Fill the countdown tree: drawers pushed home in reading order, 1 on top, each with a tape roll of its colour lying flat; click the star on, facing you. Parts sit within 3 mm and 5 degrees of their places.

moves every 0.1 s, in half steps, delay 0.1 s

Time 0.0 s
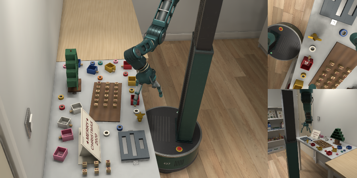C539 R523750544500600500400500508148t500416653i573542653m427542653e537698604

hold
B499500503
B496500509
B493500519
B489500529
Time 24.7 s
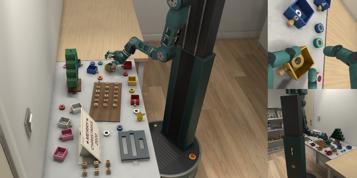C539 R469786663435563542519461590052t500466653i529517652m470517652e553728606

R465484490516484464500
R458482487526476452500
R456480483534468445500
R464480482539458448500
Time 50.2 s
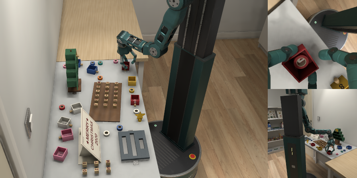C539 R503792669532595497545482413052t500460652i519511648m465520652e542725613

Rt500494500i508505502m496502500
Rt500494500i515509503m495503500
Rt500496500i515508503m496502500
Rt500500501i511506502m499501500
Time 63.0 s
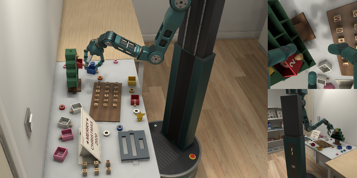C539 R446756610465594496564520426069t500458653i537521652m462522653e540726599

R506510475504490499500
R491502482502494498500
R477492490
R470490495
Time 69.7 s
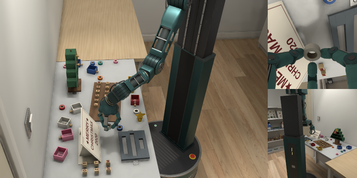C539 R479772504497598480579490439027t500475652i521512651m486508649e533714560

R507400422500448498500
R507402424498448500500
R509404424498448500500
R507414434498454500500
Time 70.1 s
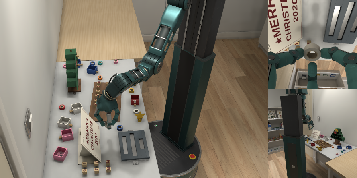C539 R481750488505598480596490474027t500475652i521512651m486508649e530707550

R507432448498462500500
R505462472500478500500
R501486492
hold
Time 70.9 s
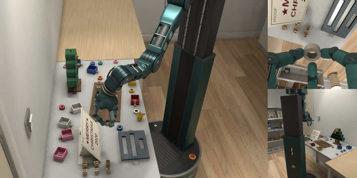C539 R482738479510598481599490497027t500475652i521512651m486508649e527699543

B508500490
B521499473
R494504499 B535499454
R486508496 B545498443
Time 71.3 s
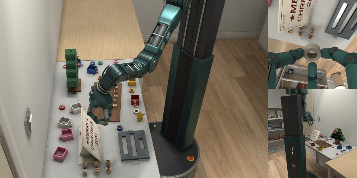C539 R472737481508598481599491492027t500475652i521512651m486508649e522699542

B548497438
B546497441
B538498453
B525499470
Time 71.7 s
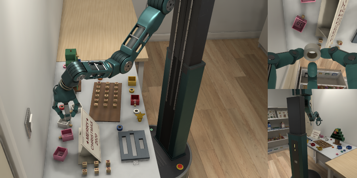C539 R432739489506598480596489475027t500475652i521512651m486508649e494699541

B509500486
B496500487
R510494499 B487500473
R504496502 B481500454
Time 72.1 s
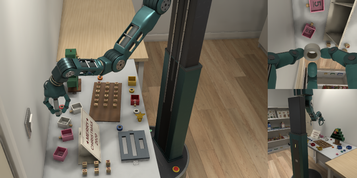C539 R424738495504598480594489469027t500475652i521512651m486508649e486699543

R499498506 B477501442
B476501437
B478501442
B482501454
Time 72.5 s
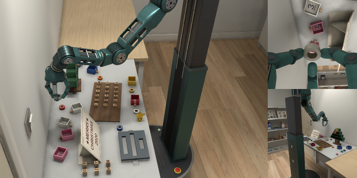C539 R418738522501598479588490454027t500475652i521512651m486508649e487699557

B489500472
R500502494
R497504493
hold
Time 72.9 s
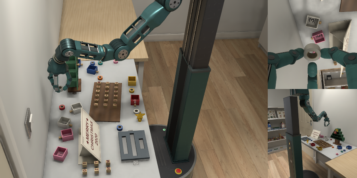C539 R418738533499598479584490447027t500475652i521512651m486508649e488699566

hold
hold
hold
hold
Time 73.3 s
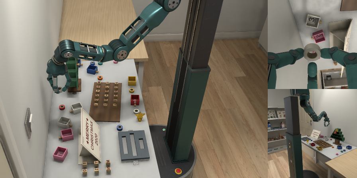C539 R417738532499598479585490448027t500475652i521512651m486508649e488699565

hold
hold
R500502500
R500508500e500510500
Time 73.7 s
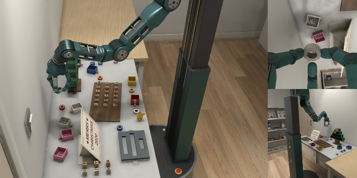C539 R417738532499598479585490448027t500475652i521512651m486508649e488699565

R502520499e500522500
R500534500e500534500
R500544500e501542502
R498554501e503546501
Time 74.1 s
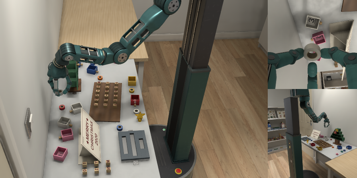C539 R418742532499598479585490448027t500475652i521512651m486508649e488703565

R500552500e503546501
R501546502e500544500
R500540500e500542500
R500540500e500542500
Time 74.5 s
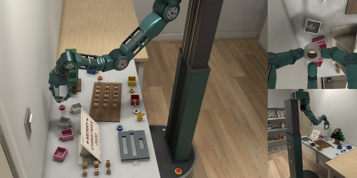C539 R418755532499598479585490448027t500475652i521512651m486508649e489713565

R500540500e500542500
R500542500e500542500
R500540500e500542500
R500542500e500542500
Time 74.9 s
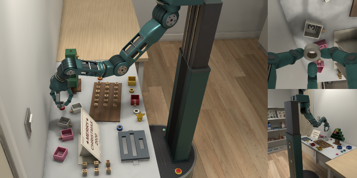C539 R417764532499598479585490448027t500475652i521512651m486508649e489722565

R500540500e500542500
R500542500e500542500
R500540500e500542500
R500538500e500540500
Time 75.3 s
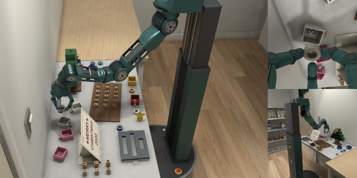C539 R417773532499598479585490448027t500475652i521512651m486508649e489731565

R500528500e497538499
R500516500e497526499
hold
hold
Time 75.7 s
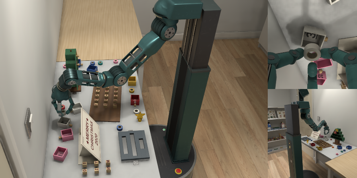C539 R417778532499598479585490448027t500475652i521512651m486508649e488739565

hold
hold
R501518497
R502534493
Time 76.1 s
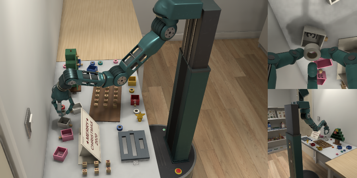C539 R417778532499598479585490448027t500475652i521512651m486508649e488739565

R501540491
R499536492
R500530496
R500522496
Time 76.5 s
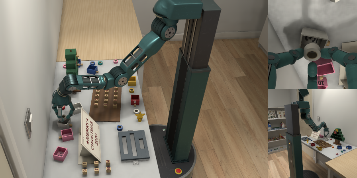C539 R418786530499598479585490448027t500475652i521512651m486508649e489740565

R501512497
Rt500505498i496497499
Rt500502500i499499500
Rt500499500i500500499
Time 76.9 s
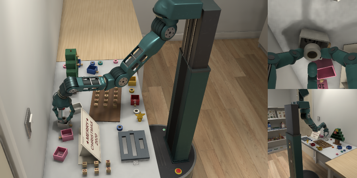C539 R418788529499598479585490448028t500475652i522513652m486508649e490741565

Rt500498500i501500499m499501500
Rt500498499i501501499m498501500
Rt500498500i502501500m497502500
Rt500495500i505503500m492505501
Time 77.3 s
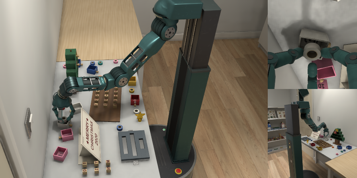C539 R418788530499598479585490448031t500472652i523513651m486508649e490741565

Ri505503501m489506502
Rm490506502
Rt500499501i502501501m493504502
Rt500499501
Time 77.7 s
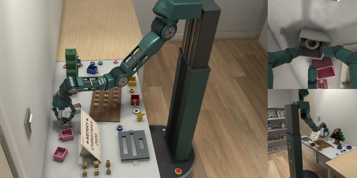C539 R418788530499598479585490448045t500468652i528516652m476514651e490741565

Rm498501501
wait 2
R498484501498502501500t500495500i505503500m495503500
R499468503496508500500t500490500i509505500m491505500
R500466504490516502500
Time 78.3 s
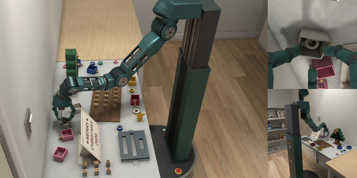C539 R418788530499598479584490448050t500467653i529517652m472516652e490741565

R500478506486524503500
R499500503484526502500
R496518495485524501500
R495530491492514501500
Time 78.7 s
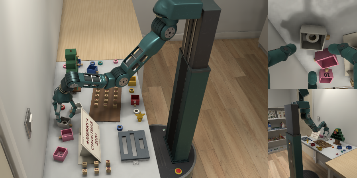C539 R417783530493595470575485436069t500457653i537521652m463521652e491742566

R496536489t500503500i498499500m502499500
R498534488t500504499i496498499m504498499
R498528488500500500500t500502500i498499500m502499500
R500516494t500503500i496498500m504498500
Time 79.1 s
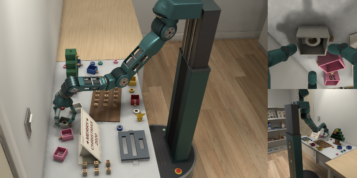C539 R416789528491594467571483432067t500458653i536521652m464521652e491743566

R499506498t500501500i499500500m500500501
hold
Rm502499500
Rt500503500i496498500m504498499
Rt500508498i491495498m509495497
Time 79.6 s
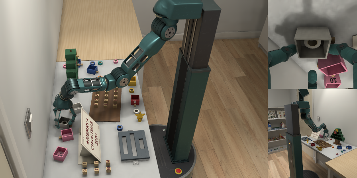C539 R416791527491594467571483432064t500460652i536520652m466519653e491742566

Rt500512497i486492496m513493496
Ri486492496m511494496
Rt500512497i485491496m508495498
Rm504498499
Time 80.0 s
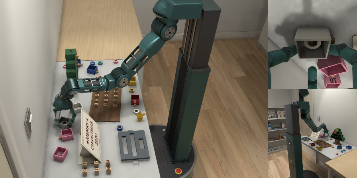C539 R416792527491594467571483432052t500462652i534520652m479512649e491742566

hold
hold
R500482500
R500464500
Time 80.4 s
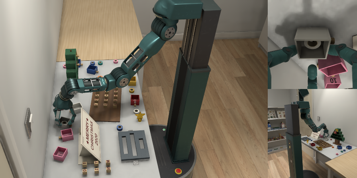C539 R416791527491594467571483432049t500462652i533519652m482510648e491742566

R502452506500488500500
R504452511500474500500
R507464512500460500500
R511482511500450500500
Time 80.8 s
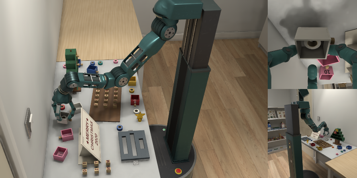C539 R417782528495594466579483442048t500462652i533519652m482510648e490742567

R512496510500444500500
R514502510500442500500
R514508510500448500500
R512512510500454500500
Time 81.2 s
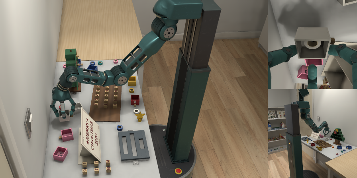C539 R420781530509594468596483478048t500462652i533519652m482510648e489743571

R511512511500464500500
R508510510499472498500
R505510509499480498500
R505508507500486500500
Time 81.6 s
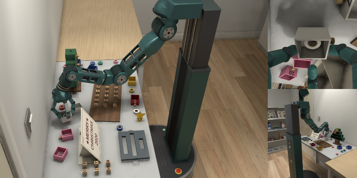C539 R422783533518594471598483503048t500462652i533519652m482510648e489744573

R503504503500492500500
hold
hold
hold
R500514500501500502500
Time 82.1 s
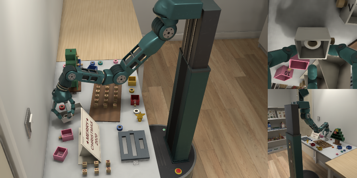C539 R423784533519594472598483508048t500462652i533519652m482510648e489744574

R501528502503500503500
R503532501
R502524499
R500518500
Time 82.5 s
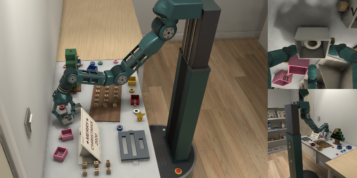C539 R423789533518595473598484508048t500462652i533519652m482510648e490745574

R500512500
hold
R500502500t500509498i489494497
Rt500503499i496498499
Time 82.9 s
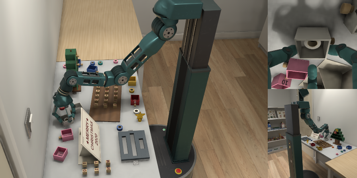C539 R423791533518595473598484508048t500462652i533519652m482510648e490745574

Rt500499500i501500500
Rt500499500m499501500
Rt500499500i501501500m498501500
Rt500498500i502501500m497502500
Rt500495500i505503500m492505502
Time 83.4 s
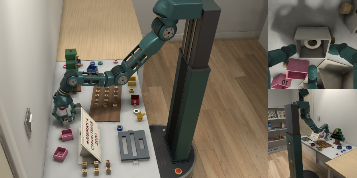C539 R423792533518595473598484508052t500459652i535520652m481511648e491745574

Rt500493500i506504500m484509503
Rt500496500i504502500m484509503
Rt500499500i500500501m488507502
Rt500501500
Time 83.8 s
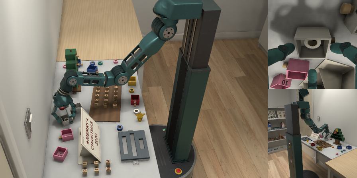C539 R423792533518595473598484508071t500453652i541524652m468519651e490745574

Rm497502501
hold
hold
R498482505t500501500i498499499m501499500
R495464510501502502500t500505499i494496498m506497499
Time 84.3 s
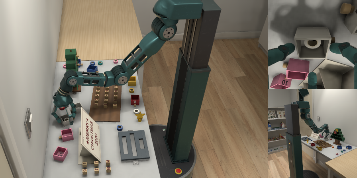C539 R423792533518595473598484508075t500454652i540523653m461522652e490745574

R498458518503510507500t500502500i498499500m502499500
R508466522505524513500t500503500i497498500m503498500
R525480527506540521500t500500501i501501501m499501501
R535494532506554528500
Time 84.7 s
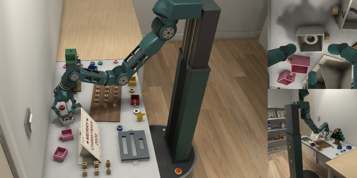C539 R423784537510596473599489499067t500457652i536521652m464521652e493748575

R540510532506558532500
R534524528506554532500
R518540514504536522500
R501548502502518512500t500503500i497498500m503498500
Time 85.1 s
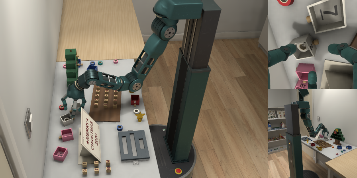C539 R429784543482596478593509464068t500457653i537521653m464521653e511759577

R492544496501508504500t500506500i495497500m505497500
R492534495t500508500i493496500
R494518496m505497500
Rt500501500i495497500m501500500
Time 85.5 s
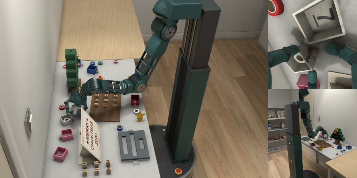C539 R429794544472594482586517452058t500463653i532519653m467519653e515761578

Rt500503499i497498499m505497499
R500502500t500508498i492496497m510494497
Rt500513496i488493495m515491495
hold
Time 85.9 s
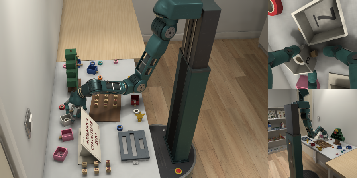C539 R428795543472594482586517452052t500464653i526515652m469518653e514761578

Rt500513497i493496498m516491495
Rt500512497
hold
hold
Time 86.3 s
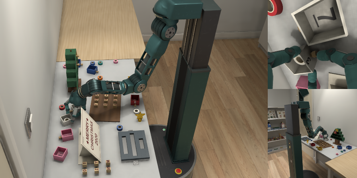C539 R428795543472594482586517452042t500466652i516509648m469518652e514761578

R500482500
R501460502i501501500m514492495
R507438508498504501500
R518428519500510500500t500511497i502501501m514492496
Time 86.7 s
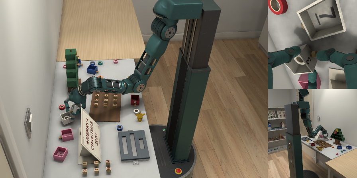C539 R429789544472594482586517452042t500466652i516509648m469518652e514760577

R537424542500516500500i501500500
R554426563500520500500t500512497i499500500m515491495
R567438582502522499500
R572450590502522499500
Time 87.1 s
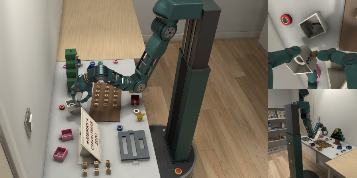C539 R438773554469594485579517442043t500466653i516509648m469518653e515761578

R569462598501522497500m515492495
R561470605501524497500t500510497i502501501m514492496
R549480612501528497500m513493496
R534486620501530497500t500509497i503502501m512493496
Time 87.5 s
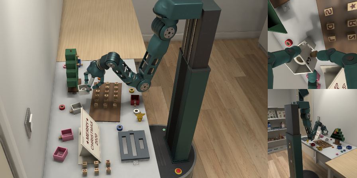C539 R451765575467594491568517429043t500466653i517510648m469518653e520764585

R519488623501530497500
R507490626501526497500
R498486627503522497500t500511497i498499499m515492495
R493480624504516499500t500512497i497498499m516491495
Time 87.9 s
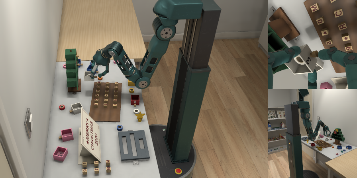C539 R455763602468595497553516417045t500466653i519511649m469518653e521765592

R487468612501504502500
R480460595500494506500t500512496
R475460565502490512500
R470466535502490516500t500511497i501501501m514493496
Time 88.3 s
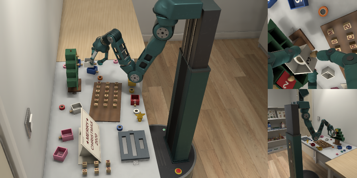C539 R452756624465594497552517416042t500466653i516509648m469518653e513762602

R466478511
R468490499500498504500t500509498i502501501m513493496
R480498497i502501500m513494496
Ri502501500m512494496
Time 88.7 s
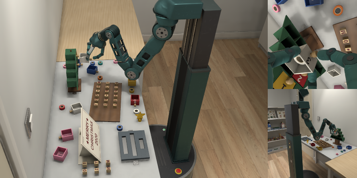C539 R445752626460591496554520418044t500466653i517510649m469518653e509760606

Rt500509497i502501500m511494496
Rm512494496
R501500497501502502500t500510497i499500500m513493496
R495506493500510513500t500512497i497498499m516492495
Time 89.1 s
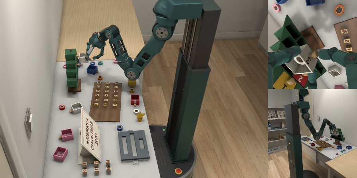C539 R445752626459591496554520418045t500466653i519511649m469518652e509760606

R492510490501516521500m516492495
R493506492502510516500t500512496m516492495
R494502496m516492495
R494504496t500511497m515493496
